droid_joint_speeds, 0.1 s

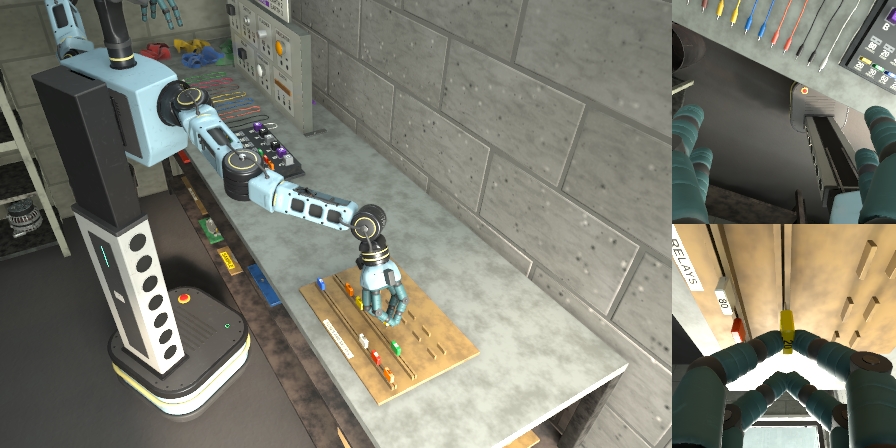R joints 107 119 -105 44 65 -65 -43, -18 -879 947, -19 -41 -89, 90 -43 0, 1, tips 18 -6 129, 19 11 130, -19 6 130, -19 -3 130. L joints 153 52 -122 97 -52 107 -50, 401 269 1261, 0 0 -100, 0 -100 0, 112, tips 19 66 131, 19 -66 131, -19 -66 131, -19 66 131. Torso joints 727. Base. Camera -718 -1222 1828, 64 44 -63, 58 -82 1

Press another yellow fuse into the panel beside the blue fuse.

[-0.25, 0.26, 0.21, 0.85, -0.15, -0.29, 0.53, 1.00, 0.000, 0.000, 0.000, 0.000, 0.000, 0.000, 0.000, 0.000, 0.000, 0.000, 0.000, 0.000, 0.00, 0.00, 0.00, 0.00, 0.00, 0.00, 0.00, 0.00, 0.000, 0.000, 0.000, 0.000, 0.000, 0.000, 0.000, 0.000, 0.000, 0.000, 0.000, 0.000, 0.000, 0.000, 0.000, 0.00]
